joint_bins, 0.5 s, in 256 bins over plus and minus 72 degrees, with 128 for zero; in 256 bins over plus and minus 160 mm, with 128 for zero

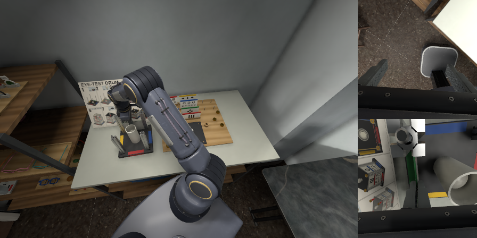R joints -18 56 -22 74 -2 54 127, 582 -161 946, 1 0 -100, -85 52 0, 2. L joints 5 9 -1 90 -20 79 -2, 423 332 1173, 0 0 -100, 0 -100 0, 110. Torso joints 595. Base. Head -42 52. Camera 29 -49 1601, 45 -41 -79, -67 -74 0

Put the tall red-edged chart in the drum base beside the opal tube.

128 127 128 128 128 128 128 60 128 128 128 128 128 128 128 255 128 128 128 128 128 128
